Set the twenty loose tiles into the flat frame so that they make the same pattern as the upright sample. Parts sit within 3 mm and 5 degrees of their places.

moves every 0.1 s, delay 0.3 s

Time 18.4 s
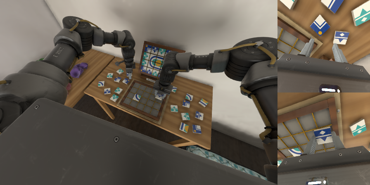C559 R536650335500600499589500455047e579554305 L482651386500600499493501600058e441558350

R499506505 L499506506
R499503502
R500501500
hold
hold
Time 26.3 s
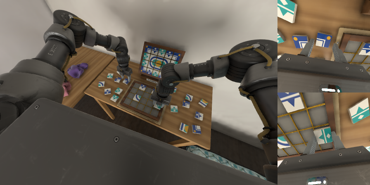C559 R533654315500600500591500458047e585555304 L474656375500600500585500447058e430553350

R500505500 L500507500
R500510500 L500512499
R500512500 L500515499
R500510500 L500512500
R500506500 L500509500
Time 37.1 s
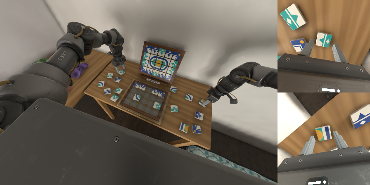C559 R622656322500600500426500432058e637560270 L461655401500600500567500574058e437561350

hold
R499501501
L499501500
R499501500
hold
hold
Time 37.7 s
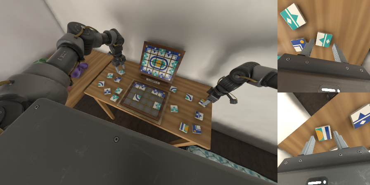C559 R622656322500600500426500432058e637560270 L461655401500600500567500574058e437561350

hold
L501507500
L500513500
L500516500
L500513501501499500500
L500509501
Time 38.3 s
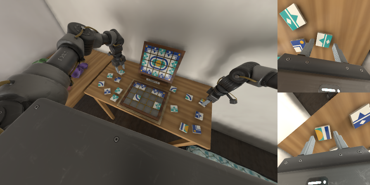C559 R622656322500600500426500432058e637560270 L461658401500600500567500574058e438563350

L500506500500500500483
L500503500
L500502500
hold
hold
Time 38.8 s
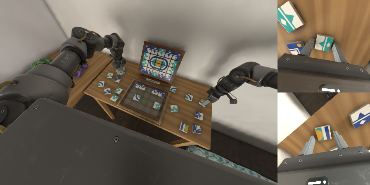C559 R622656322500600500426500432058e637560270 L461661401500600500567500574053e439566350

hold
L500500500
L501494499
L504487497500499500500
L512481491500498500500
L522480482500497500500
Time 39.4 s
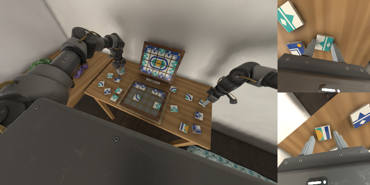C559 R622656322500600500426500432058e637560270 L461661401500600500567500574047e438565350

L534482471500496500500
L542485464500494500500e498481501
L548490460499493500500
L549494459499493500500
L548498460499494500500
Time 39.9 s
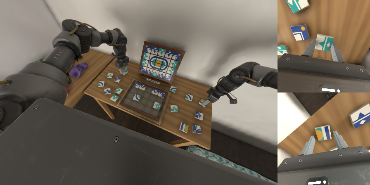C559 R622656322500600500426500432058e637560270 L473651391500600501562499578047e435558350

L548500459500494500500
L548501459500493500500
R500501500 L548501460499493500500e534494499
Re500493500 L549501459499494500500e540488496
L547502461500494500500e540491495
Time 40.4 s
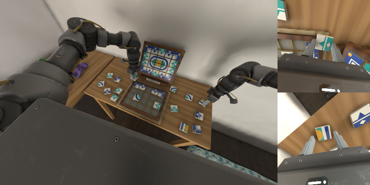C559 R622655322500600500426500432058e637559270 L497649371500600501553499585047e445558350

L540505466500494500500
L531510473499495500500
L520510483
L512509490500499499500
L505506496
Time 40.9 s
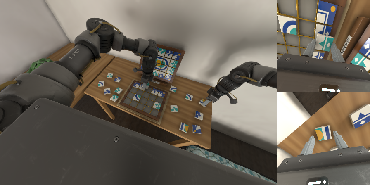C559 R622655322500600500426500432058e637559271 L517651353499600500544500590047e463558348

hold
L500501500
hold
hold
R500507500 L500505499
R500512501 L500509499
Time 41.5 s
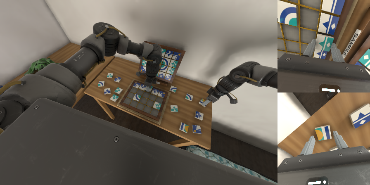C559 R622655322500600500426500432058e637559270 L521653350500600500543500590047e466560347

R500514501 L500512499
R500511501 L501510500
R500509500 L501507500
R500506500500500500483 L500504500500500500511
hold
L500502500
